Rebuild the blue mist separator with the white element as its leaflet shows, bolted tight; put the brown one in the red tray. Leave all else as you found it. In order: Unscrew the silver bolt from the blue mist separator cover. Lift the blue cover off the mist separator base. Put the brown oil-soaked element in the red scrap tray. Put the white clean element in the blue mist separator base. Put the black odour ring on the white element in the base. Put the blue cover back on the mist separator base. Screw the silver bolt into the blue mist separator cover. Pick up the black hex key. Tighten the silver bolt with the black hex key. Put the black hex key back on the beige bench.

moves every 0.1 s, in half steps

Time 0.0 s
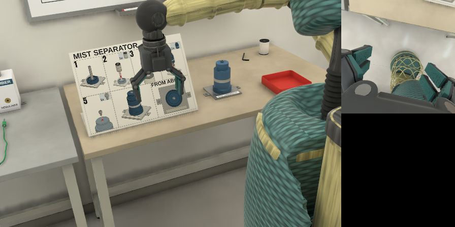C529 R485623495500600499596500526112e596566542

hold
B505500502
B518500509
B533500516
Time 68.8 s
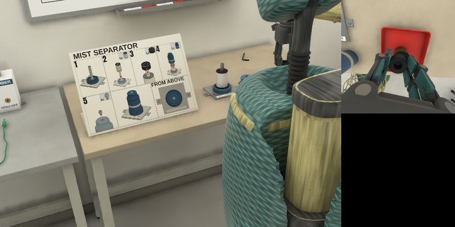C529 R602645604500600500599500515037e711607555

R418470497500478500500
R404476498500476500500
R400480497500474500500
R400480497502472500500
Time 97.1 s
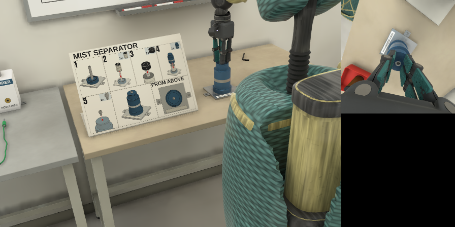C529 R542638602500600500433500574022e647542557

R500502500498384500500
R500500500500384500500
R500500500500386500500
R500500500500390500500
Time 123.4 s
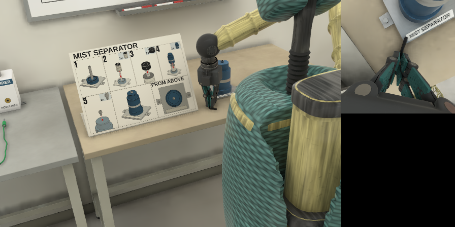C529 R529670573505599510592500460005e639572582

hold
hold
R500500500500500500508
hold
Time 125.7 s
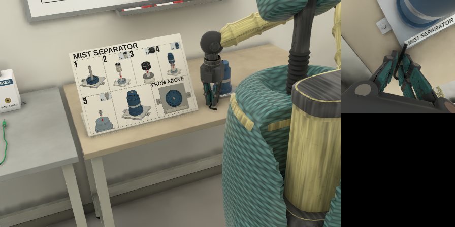C529 R530671576500600501592500460014e645578583

R498508500
hold
hold
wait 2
R500494500
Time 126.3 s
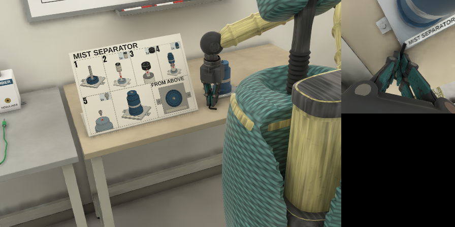C529 R530671576500600500592500460006e645578583

R500480500
R499452504
R498428510
R498412518
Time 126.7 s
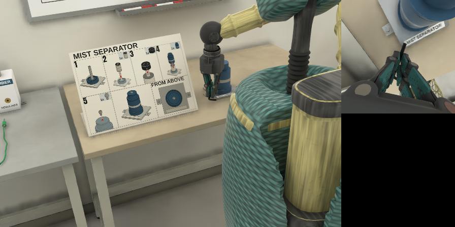C529 R530660577500600501592501460006e647574581

R498408524
R495404528
R494406534
R494418544500498498500
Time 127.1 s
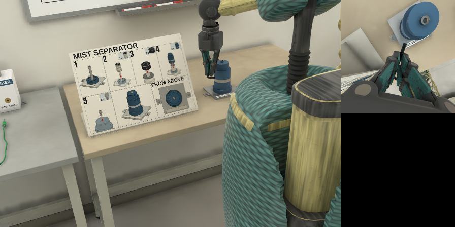C529 R529640584500600501592501460006e649568577

R495434556
R495458573
R494478587500500500500
R492494595
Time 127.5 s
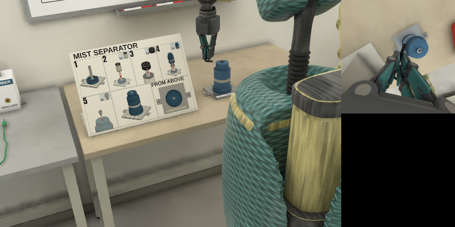C529 R528632601500600499592500461006e647567577

R490506592
R492524584
R497538571
R507550549502498500500
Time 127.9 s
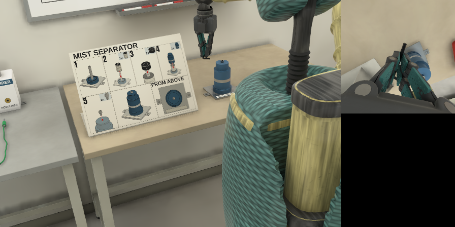C529 R527637617500600499592500461006e642572581

R517552525
R524542504
R525526491
R521512491
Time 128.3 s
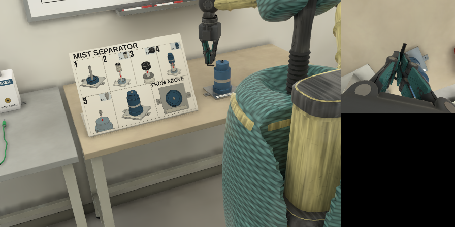C529 R531645618500600500592500462006e646576582

R516504492
R512500495
R508500494
hold
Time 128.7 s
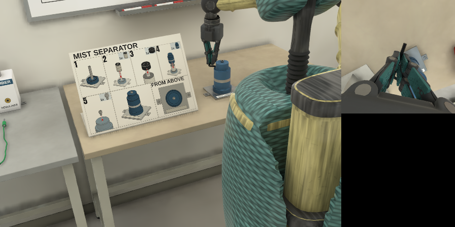C529 R533645618499600501592501460006e649577582

hold
R505494495
R505490495
R508484494
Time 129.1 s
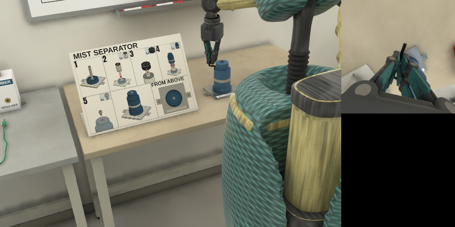C529 R533644618499600501592502460006e649576582

R508484494
R510484494
R512486495
R516492494
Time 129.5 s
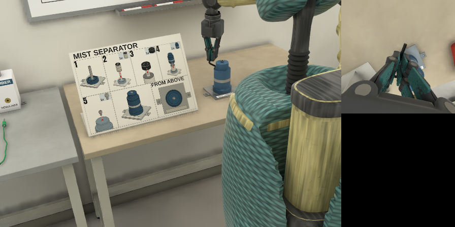C529 R533641617498600500592502460006e649575581

R518500494
R522504493
R525506490
R527508490
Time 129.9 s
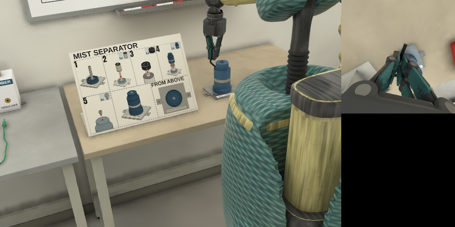C529 R535639617496600501591504459006e652575580

R527510490
R529516490
R527518492
R517512496
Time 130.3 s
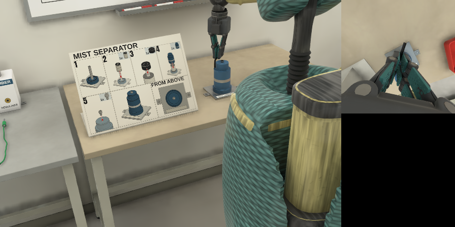C529 R539638615497600499592502461006e656575579

R504496499
R500470498
R501450496
R506446493505500497500
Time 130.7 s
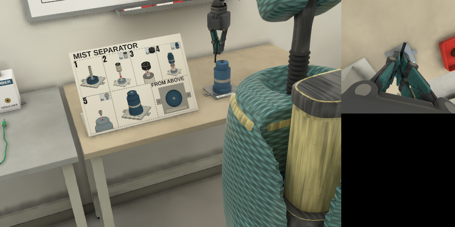C529 R540632615500600501592500462005e655572578

R512454491510500494500
R514464485521500491500
R514478483528500488500
R511484480532500485500
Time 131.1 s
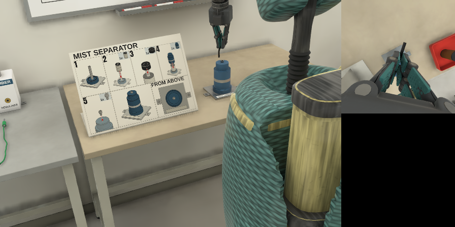C529 R543625612507598517592500462005e656565573

R509486480534500486500
R508488483528500488500e494472482
R507492489518500492500
R503496497509500496500
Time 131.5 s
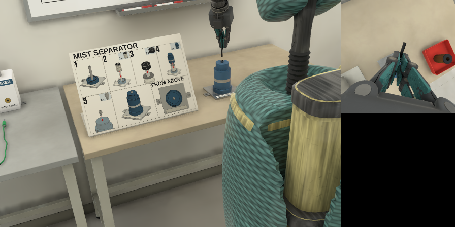C529 R545623609514593534592500462005e655559569

hold
hold
hold
R500504498498500500500
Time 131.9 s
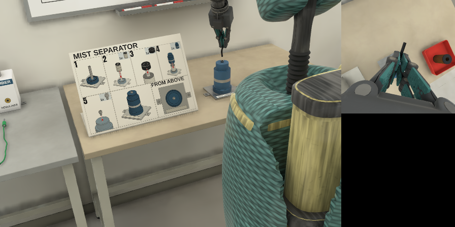C529 R544623609514593535592500462005e655559569

R499510496496502499500
R499514496492502498500
R499516498492502500500
R500514500494502501500
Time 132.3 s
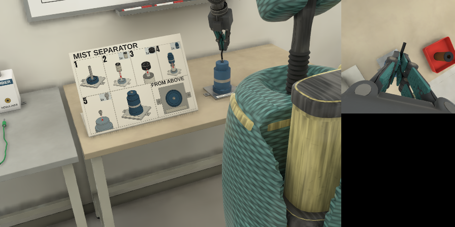C529 R544626608515594530592498460005e654560570

R500508502
R500504502
R500504502
hold
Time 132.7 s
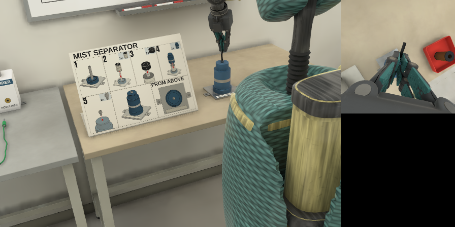C529 R544627609515595529592497460005e654561570

hold
R499502498
R497502495
R497502495
R497502495
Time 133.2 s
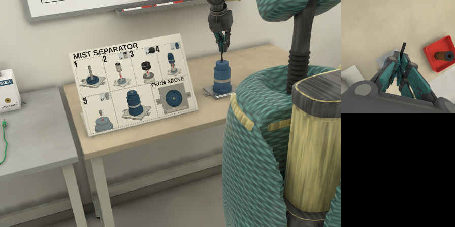C529 R544627608516594529592497460005e654560570

R497502495
R497504495498500501500
R499506498489500504500
R501510504480500508500
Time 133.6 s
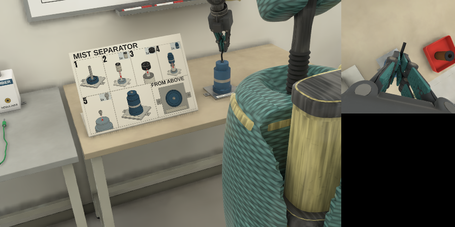C529 R544627608515595528592497460005e654561570

R503512507473500510500
R503512507472500512500
R503512507475498510500
R503514507477498511500
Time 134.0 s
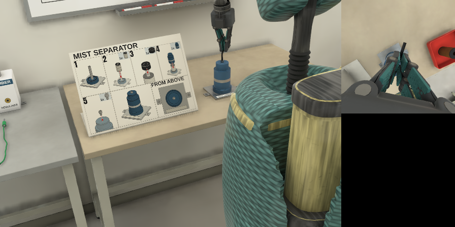C529 R545629611508599509592497461005e657567574

R503514507477500511500
R503514507477502509500
R506512501486512505500
R509510496496524501500
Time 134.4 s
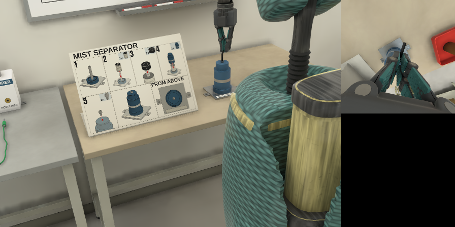C529 R546631612501600494591497458005e660573576

R510508492502530500500
R508506492502532499500
R508506492500532498500
R508506492500530498500
